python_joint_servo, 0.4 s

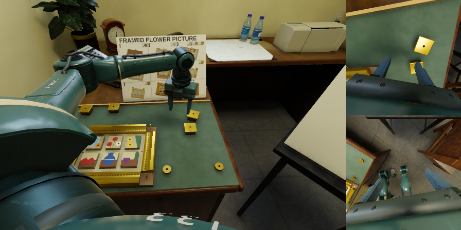R joints 116 50 -92 116 -67 98 -112, 373 -185 1047, 0 0 -100, 0 -100 0, 110. L joints 74 53 -79 83 81 -88 50, 513 334 836, -2 1 -100, 34 -94 -1, 62. Torso joints 339. Base. Head 37 43. Camera 95 50 1273, 58 44 -68, 61 -80 0
right.servo_j([2.018, 0.867, -1.613, 2.033, -1.178, 1.707, -1.955])
right.gripper.move(0.110)
left.servo_j([1.291, 0.921, -1.375, 1.455, 1.408, -1.540, 0.864])
left.gripper.move(0.062)
torso.move(0.339)
base.move(0.000, 0.000, 0.000)
head.move(0.650, 0.750)

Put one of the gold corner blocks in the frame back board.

right.servo_j([2.018, 0.866, -1.613, 2.033, -1.177, 1.707, -1.954])
left.servo_j([1.318, 0.698, -1.373, 1.171, 1.373, -1.536, 0.749])
head.move(0.648, 0.750)
